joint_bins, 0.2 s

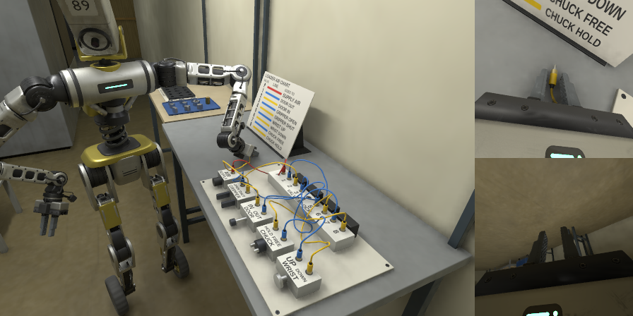R joints -8 59 -97 111 -33 -86 159, 44 -347 705, 38 -44 -81, 76 65 0, 26. L joints 87 60 -131 110 51 -102 -18, 314 466 895, -13 80 -58, 99 16 0, 24. Torso joints 474. Base. Camera 1138 -289 1491, -68 55 -49, 63 78 0

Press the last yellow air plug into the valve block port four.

128 128 128 128 128 128 128 59 128 128 128 127 129 128 127 0 128 128 128 128
